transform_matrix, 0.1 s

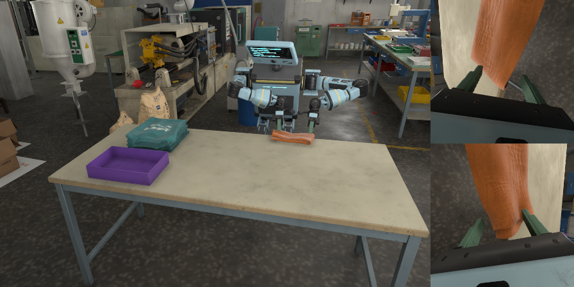R 515 65 19, 72 7 -69, 69 -1 72, 80. L 518 252 19, 72 -9 -69, -69 0 -72, 80. Base. Camera 2332 165 788, -87 -25 -43, -26 96 -3
right matrix: -0.046 0.694 0.718 0.515 0.998 -0.007 0.070 0.065 0.054 0.720 -0.692 0.019; gripper: 0.080
left matrix: -0.062 -0.691 0.720 0.518 -0.996 0.000 -0.086 0.252 0.059 -0.723 -0.688 0.019; gripper: 0.080
base: 0.000 0.000 0.000

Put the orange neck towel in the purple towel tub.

right matrix: -0.047 0.674 0.737 0.513 0.998 -0.007 0.070 0.065 0.053 0.739 -0.672 0.016; gripper: 0.090
left matrix: -0.063 -0.671 0.739 0.517 -0.996 0.000 -0.086 0.252 0.058 -0.742 -0.668 0.016; gripper: 0.090
